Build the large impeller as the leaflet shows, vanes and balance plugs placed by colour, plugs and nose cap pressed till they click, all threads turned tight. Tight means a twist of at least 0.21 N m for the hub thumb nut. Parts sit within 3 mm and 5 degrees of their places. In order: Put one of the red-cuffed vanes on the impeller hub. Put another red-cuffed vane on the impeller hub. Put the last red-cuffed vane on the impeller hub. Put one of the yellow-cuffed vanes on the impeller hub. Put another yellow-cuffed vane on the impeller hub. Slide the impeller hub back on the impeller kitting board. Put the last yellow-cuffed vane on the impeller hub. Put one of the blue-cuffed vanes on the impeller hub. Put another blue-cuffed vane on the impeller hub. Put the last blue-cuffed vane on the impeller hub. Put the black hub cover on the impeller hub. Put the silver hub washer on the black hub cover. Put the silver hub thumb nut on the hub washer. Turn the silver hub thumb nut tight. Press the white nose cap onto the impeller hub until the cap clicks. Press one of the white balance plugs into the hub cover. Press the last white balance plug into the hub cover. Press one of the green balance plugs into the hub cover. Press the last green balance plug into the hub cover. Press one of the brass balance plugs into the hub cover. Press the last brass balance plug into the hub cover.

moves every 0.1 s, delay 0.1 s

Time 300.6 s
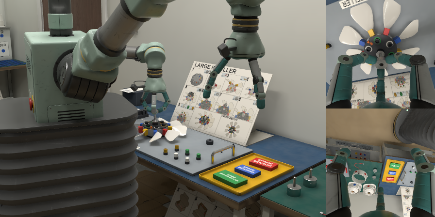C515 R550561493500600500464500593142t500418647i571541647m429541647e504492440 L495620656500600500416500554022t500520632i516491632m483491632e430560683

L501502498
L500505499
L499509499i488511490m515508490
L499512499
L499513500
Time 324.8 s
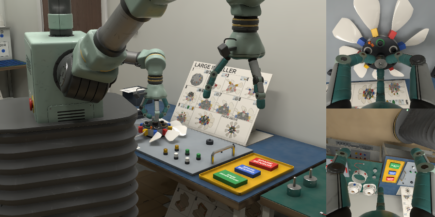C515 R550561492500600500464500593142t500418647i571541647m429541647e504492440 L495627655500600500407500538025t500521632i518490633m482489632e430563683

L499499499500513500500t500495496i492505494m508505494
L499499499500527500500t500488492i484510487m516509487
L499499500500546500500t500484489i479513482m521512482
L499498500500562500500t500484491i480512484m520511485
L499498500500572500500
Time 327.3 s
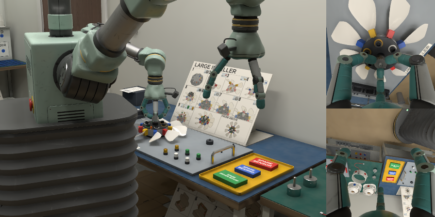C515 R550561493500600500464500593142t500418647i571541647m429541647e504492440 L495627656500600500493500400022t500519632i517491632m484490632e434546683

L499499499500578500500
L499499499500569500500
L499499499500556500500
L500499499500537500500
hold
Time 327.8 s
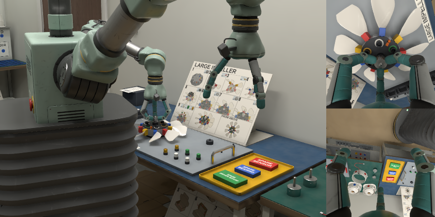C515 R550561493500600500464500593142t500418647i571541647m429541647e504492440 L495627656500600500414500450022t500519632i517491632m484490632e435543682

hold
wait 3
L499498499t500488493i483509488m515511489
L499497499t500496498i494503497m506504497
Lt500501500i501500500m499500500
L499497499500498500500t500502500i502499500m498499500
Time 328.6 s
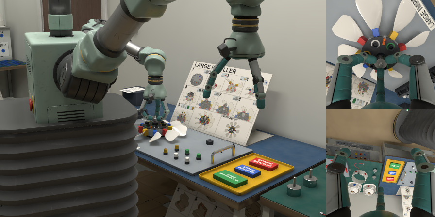C515 R550561493500600500464500593142t500418647i571541647m429541647e504492440 L495627656500600500406500465023t500520632i517491632m484490632e435543682

L499497499500487500500t500503500i502499500m498499500
L499497499500472500500e501499500
L499498499500452500500i501499500
L499499499500437500500
L499499500500426500500
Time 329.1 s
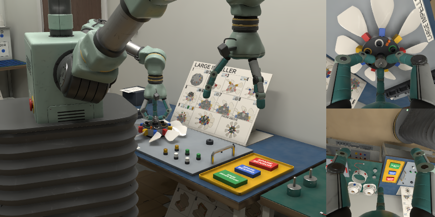C515 R550561492500600500464500593142t500418647i571541647m429541647e503492440 L495627655500600500422500438028t500523632i519489632m481489632e435543682

L499499500500421500500m500500499
L499499500501419500500
L499499499500419500500
L499499499501419500500
L499499499500419500500i501500500m499500500
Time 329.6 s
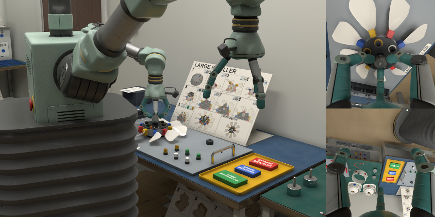C515 R550561492500600500464500593142t500418647i571541647m429541647e504492440 L495627656500600500515500401029t500523632i519489632m481489632e434547683

L499499500500419500500e500507500
L499499500500419500500m499500501
L499499500501419500500
L499499499501419500500i500499500
L499499499501419500500
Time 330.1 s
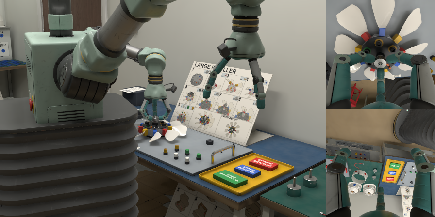C515 R550561492500600500464500593142t500418647i571541647m429541647e504492440 L495627656500600500594500467030t500523632i520489632m480488632e433550683

L499499499500419500500
L499499500500419500500
L499499500500419500500
L499499500500419500500e499508500
L499499499500419500500
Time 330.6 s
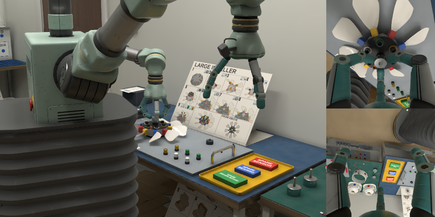C515 R550561492500600500464500593142t500418647i571541647m429541647e503492440 L495627656500600500573500568030t500523632i520488632m480488633e432555683

L499499499500419500500
L499499499500419500500
L499499499501419500500
L499499500501419500500
L499499499500419500500
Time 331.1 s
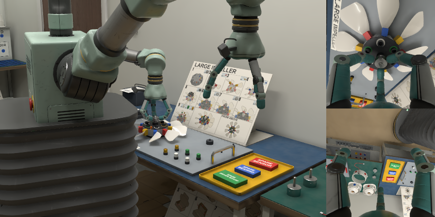C515 R550561492500600500464500593142t500418647i571541647m429541647e504492440 L495627655500600500474500597030t500523632i520488632m480488633e431558683

L500499499500421500500
L499499499500430500500e501508499
L500499500500442500500
L499499500500462500500
hold
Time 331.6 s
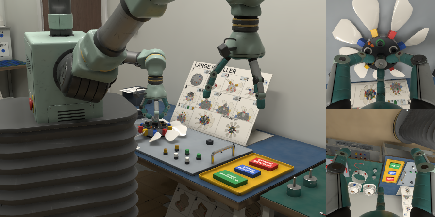C515 R550561492500600500464500593142t500418647i571541647m429541647e504492440 L495627655500600500406500535030t500523632i520488632m480488633e430562683

hold
hold
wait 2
Lt500496500i497502500m504502500
L499500499t500495500i496503500
Li496503500m504502500
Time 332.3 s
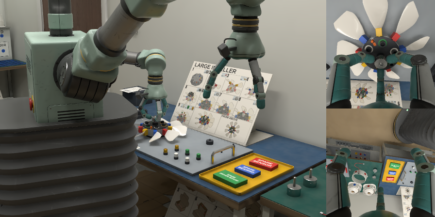C515 R550561492500600500464500593142t500418647i571541647m429541647e504492440 L495627656500600500403500524029t500522632i519488632m481489633e430563682

L499500499500502500500t500502500i498501500m500500499
L500499499500513500500t500495497i492505495m509505494
L500499499500527500500t500488493i484509488m517510488
L499499500500546500500t500483489i480512482m522513482
L499498500500562499500i481511483m521512483
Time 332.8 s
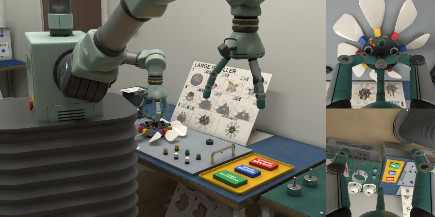C515 R550561492500600500464500593142t500418647i571541647m429541647e504492440 L495627655500600500406500534022t500520632i516491632m483490632e430563682

L499498500500572499500t500484490i480511484
L499498499500577500500
L499498499500578500500e503487501
L500498499500579500500
L500498499500579500500
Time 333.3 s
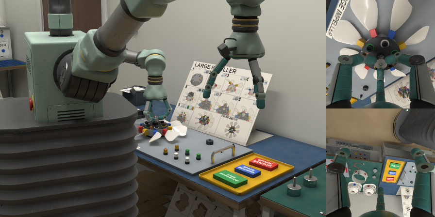C515 R550561493500600500464500593142t500418647i571541647m429541647e504492440 L495627656500600500479500598022t500520632i516491632m484490632e431558683

L500498499500579500500
L500498499500579500500
L500498499500579500500
L500498499500579499500
L500498499499579500500i479511483m519514484e504489500
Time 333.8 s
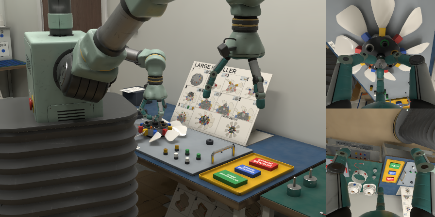C515 R550561493500600500464500593142t500418647i571541647m429541647e504492440 L495627656500600500567500574022t500519632i516491632m484490632e432555683

L499499499499579500500
L500499499500579500500
L499499499500579500500
L499499499500579500500
L499499499500579500500
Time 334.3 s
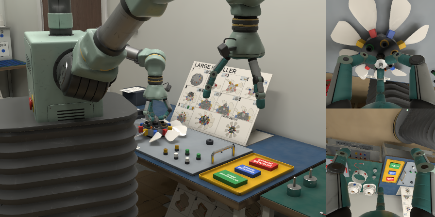C515 R550561493500600500464500593142t500418647i571541647m429541647e504492440 L495627656500600500598500478022t500519632i516491632m484490632e432552683

L499499499500579500500e504489499
L499499499500579500500
L499499499500579500500
L499499499500580500500
L499499499500579500500
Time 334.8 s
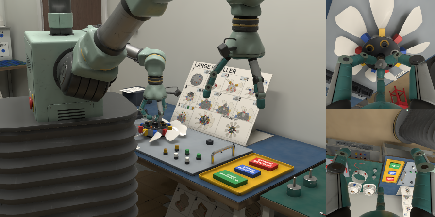C515 R550561493500600500464500593142t500418647i571541647m429541647e504492440 L495627656500600500529500404022t500519632i515490632m483491632e433548683

L499499499500575500500t500484489i482514484m522512483
L499498499500568500500
L499498499500556500500i485517484m524507483e505491498
L498498499500545500500
L498499500500537500500i487518484
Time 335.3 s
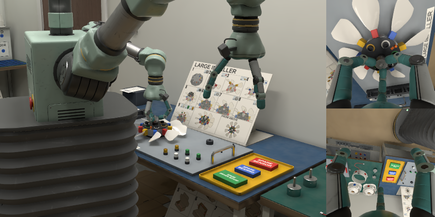C515 R550561492500600500464500593142t500418647i571541647m429541647e504492440 L495628655500600500433500425023t500519632i512487631m480495632e435544682

L498499500500531500500m526505483
L499499500500522500500i488520484m527504482
hold
Li489524484m527501483
hold
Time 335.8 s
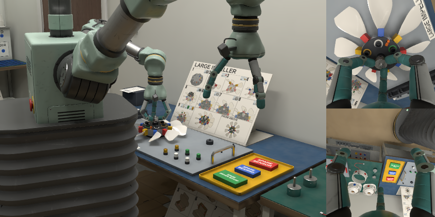C515 R550561492500600500464500593142t500418647i571541647m429541647e503492440 L495628656500600500414500450023t500519632i511484631m480498632e435543682

Li489525483m527499483
hold
L499498499t500488492i490520487m522501487
Lt500496498i495506497m507501497
Lt500501500i500499500m499500500
Lt500502500i502499500m498499500
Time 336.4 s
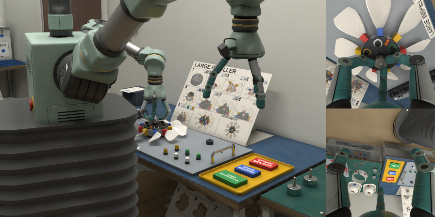C515 R550561493500600500464500593142t500418647i571541647m429541647e503492440 L495627656500600500413500451023t500519632i512484632m481498632e435543682

L500498499500501500500t500504500i503499500m497498500
L500497499t500504500i504499500m496497500
L500496499t500504500i507501501m497493500
L499490500i507502501m499493500
L499483500i505503500m501494500
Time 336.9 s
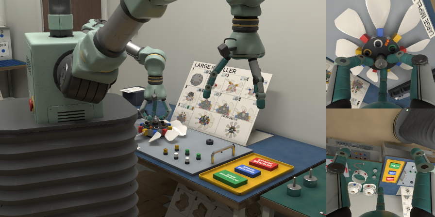C515 R550561492500600500464500593142t500418647i571541647m429541647e503492440 L495627655500600500412500452032t500525632i516483632m476495632e435543682

L499477500i503502500m501496500
L498475499i502502500
L499478499
L499483499
L499489500
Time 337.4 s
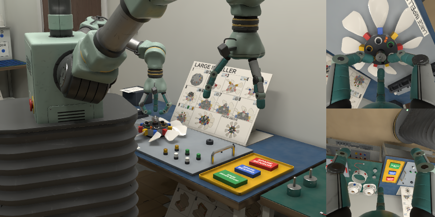C515 R550561492500600500464500593142t500418647i571541647m429541647e503492440 L495620655500600500412500452035t500526632i522487632m477488632e433540682

hold
hold
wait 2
Lt500502502i502499502m498498502
Lt500514510i512493510m488492510
Lt500530515i530483516m471482516
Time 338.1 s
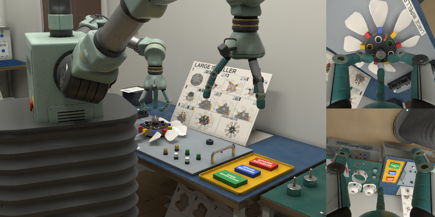C515 R550561492500600500464500593142t500418647i571541647m429541647e503492440 L495617656500600500412500452036t500526633i522487633m477487633e433539682

Lt500547512i539477512m461477512
Lt500536504i535480503m466480503
Lt500524498i521488498m479488498
hold
Lt500506499
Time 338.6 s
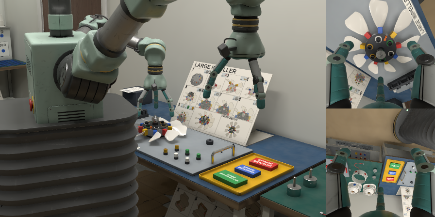C515 R550561492500600500464500593142t500418647i571541647m429541647e503492440 L495617656500600500412500452139t500577648i568461647m433461648e433539682

Lt500502500
Lt500501500
hold
L498499502500497500500t500490500i493504500m507504500
L497499508500493500500t500487500i490506500m510506500
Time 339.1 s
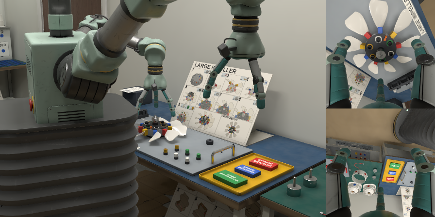C515 R550561492500600500464500593142t500418647i571541647m429541647e503492440 L495617656500600500412500452142t500582647i570459647m429459647e433539682

L495499514500488500500t500489500i491506500m509506500
L494499518500485500500t500493499i491505499m509505499
L492499523500480500500t500494500i491505500m509505500
L490499530500475500500t500495500i490505500m510506500
L489499536500469500500t500494500i490506500m510506500
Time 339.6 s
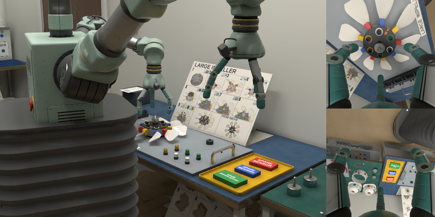C515 R550561492500600500464500593142t500418647i571541647m429541647e503492440 L493618662500600500422500437111t500565647i554469647m446468647e429540682

L488499540500466500500t500493500i490506500m510506500
L487500542500465500500t500492500i490506500m510506500
L486500543500464500500t500492500i490506500m510506500
L487500543501464500500t500492500i490506500m510506500e485503501
L487499543501463500500t500492500i490506500m510506500
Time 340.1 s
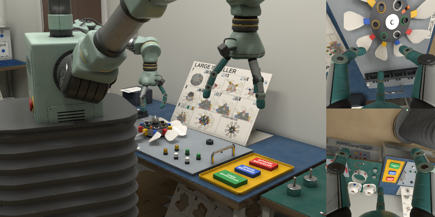C515 R550561493500600500464500593142t500418647i571541647m429541647e503492440 L489618678500600499458499409080t500554647i539478647m461477647e421543684

L487499543501463500500t500492500i489506500m511506500
L486499544501463500500t500489500i489506500m511506500
L486500544500463500500t500488500i489506500m511506500
L486499544500463500500t500488500i495503500m505503500
L486499544500463500500t500487500i495503500m505503500
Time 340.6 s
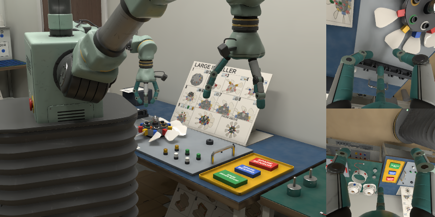C515 R550561493500600500464500593142t500418647i571541647m429541647e504492440 L484618695500600499507499400046t500538647i523486647m476486647e416544684

L487499543501463500500t500487500
L487499543501463500500t500497499i493504498m507504498
L487499543501463500500t500490495i484509492m516509492
L487500543501463500500t500497500i501500500m499500500
L487500543501463500500m495497502
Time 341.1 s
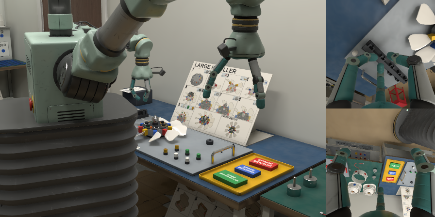C515 R550561493500600500464500593142t500418647i571541647m429541647e504492440 L478619714500600499559500419017t500522644i512493643m488493643e416546684

L487501541501464500500
L488504538500467500500
L489508535500470500500
L490511532501473500500
L491514527501477500500
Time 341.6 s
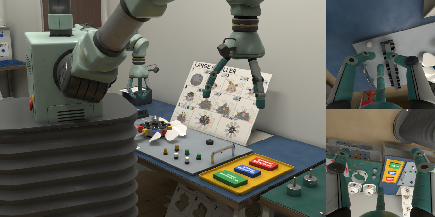C515 R550561493500600500464500593142t500418647i571541647m429541647e504492440 L474621728500600499586500449030t500523647i520489647m481489646e420547684

L493516520501482500500
L495517513501488500500
L497518508501492500500
L498516504
L498514502
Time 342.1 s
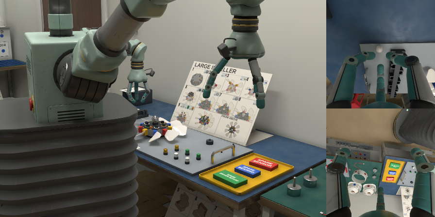C515 R550561493500600500464500593142t500418647i571541647m429541647e504492440 L472628735500600500595500468030t500523647i520489647m480489646e426551684

L498510500500499500500
L499508499
L499505498
hold
hold
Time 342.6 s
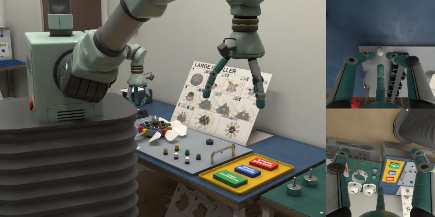C515 R550561493500600500464500593142t500418647i571541647m429541647e504492440 L472632736500600500595500469030t500523647i520489647m480489646e428554683

hold
hold
hold
hold
hold
L500498498
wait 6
L499504500
L499510501
L499516502
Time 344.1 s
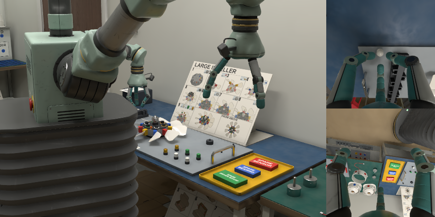C515 R550561493500600500464500593142t500418647i571541647m429541647e504492440 L472633736500600500595500469030t500523647i520489647m480489646e428554683

L500517501
L499515500
L499512499
L499507498
hold
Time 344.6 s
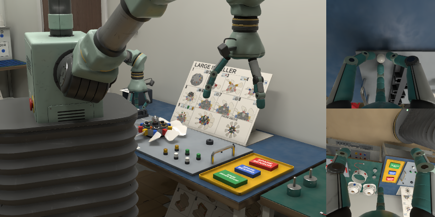C515 R550561493500600500464500593142t500418647i571541647m429541647e504492440 L472639736500600499595500469030t500523647i520489647m480489646e431558683

hold
hold
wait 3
Lt500495500i496502500m504502500
hold
Lt500495500i496502500m504502500
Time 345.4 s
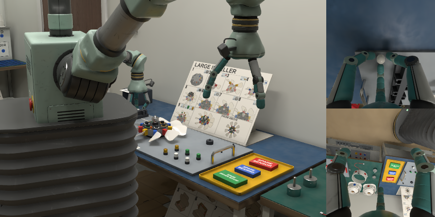C515 R550561493500600500464500593142t500418647i571541647m429541647e504492440 L472640736500600500595500469028t500522647i519489646m481489646e432559683

Lt500495500i496502500m504502500
Lt500495500i496502500m504502500
Lt500495500i496502500m504503500
Lt500497498i496503498m504503498
Lt500490494i486508492m513508492
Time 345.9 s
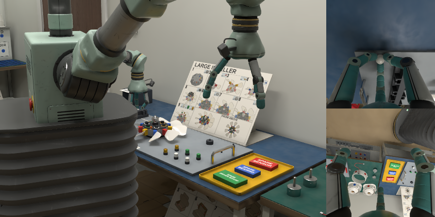C515 R550561492500600500464500593142t500418647i571541647m429541647e504492440 L472640736500600500595500469017t500515647i515491647m486491647e432559683

Lt500483490i478513485m521513485
Lt500482490i477513485m523513485
Lm522512485
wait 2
L499488499
L499477498
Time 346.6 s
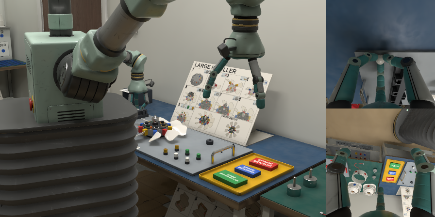C515 R550561493500600500464500593142t500418647i571541647m429541647e504492440 L472640736500600500595500469014t500514646i513492646m487493646e432559683

L500463497
L500454495e488473503
L501447490e486469501
L503443483
L508447468
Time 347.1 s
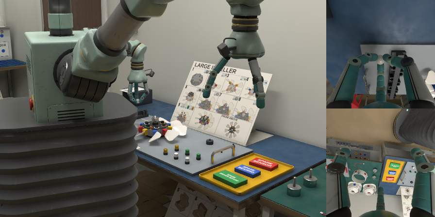C515 R550561493500600500464500593142t500418647i571541647m429541647e504492440 L473626735500600500595500469014t500514646i513492646m487493646e427552684

L512454453
L516469436
L519482425
L521492418
L522496415
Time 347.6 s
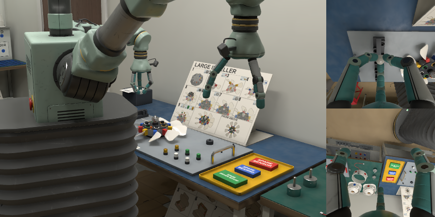C515 R550561493500600500464500593142t500418647i571541647m429541647e504492440 L478612715500600500595500469014t500514646i513492646m487493646e416544684

L523498413
L523499413
L522499413
L522498414e529493499
L521499419e534492498
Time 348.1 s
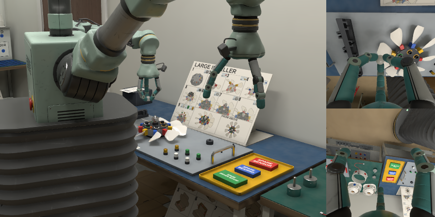C515 R550561493500600500464500593142t500418647i571541647m429541647e504492440 L488612682500600501595500469014t500514646i513492646m487493646e417543684

L519502426e537492497
L515508441
L510514457
L505516474
L502515487
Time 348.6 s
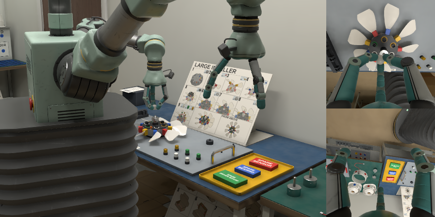C515 R550561492500600500464500593142t500418647i571541647m429541647e504492440 L495614657500600500595501469014t500514646i513492646m487493646e430541683

L500510495
hold
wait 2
L499499500
Lm522511485
hold
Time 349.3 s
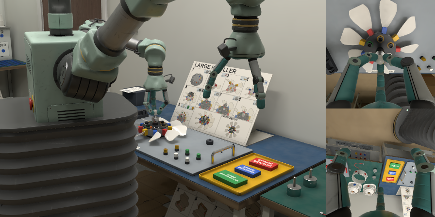C515 R550561492500600500464500593142t500418647i571541647m429541647e504492440 L495618655500600500595500469014t500514646i513492646m487493646e432543683

hold
L499499500
L499499501
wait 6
L499500499
L499502499501500500500
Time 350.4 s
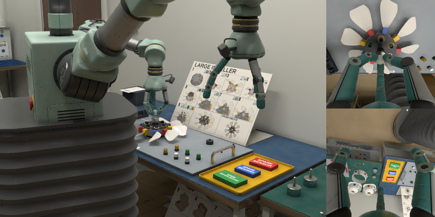C515 R550561492500600500464500593142t500418647i571541647m429541647e504492440 L495618656500600500595500469014t500514646i514493646m487492645e432543683

L499503499
L499503500
L499503500
L499503500i477511485m522511486
L499504500
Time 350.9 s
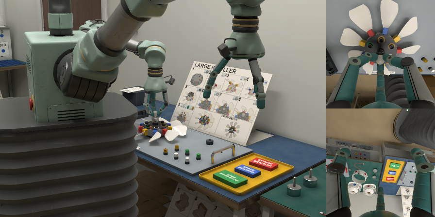C515 R550561492500600500464500593142t500418647i571541647m429541647e504492440 L495620656500600501595500469014t500514646i514492646m487493645e432544683

L499505500
L499506500
L499506500
L499507500
L499509500
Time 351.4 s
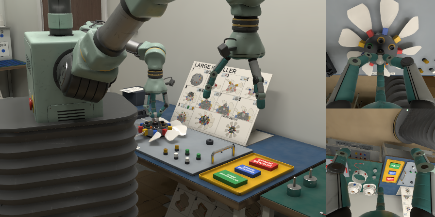C515 R550561492500600500464500593142t500418647i571541647m429541647e504492440 L495621656500600501595500469013t500514645i513492646m487492645e433544683

hold
hold
L498504501i478513486m522513486
L498500501
L498497500
L498494500
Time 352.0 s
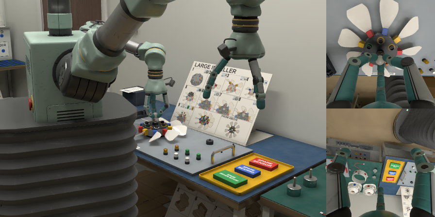C515 R550561492500600500464500593142t500418647i571541647m429541647e504492440 L495622656500600501595500469013t500513645i513492645m487493645e433545683

hold
hold
hold
hold
hold
